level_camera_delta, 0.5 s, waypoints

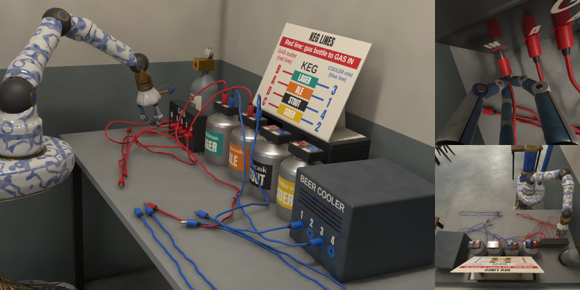R -200 655 2083, 24 95 22, -29 29 -91, 3, tips 0 -7 148, 12 7 147, -8 2 146. Base. Camera 1478, 2 33 94, 100 -6 0

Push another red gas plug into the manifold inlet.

R506500503501499500497t500506497i493496497m505500498 B500500500
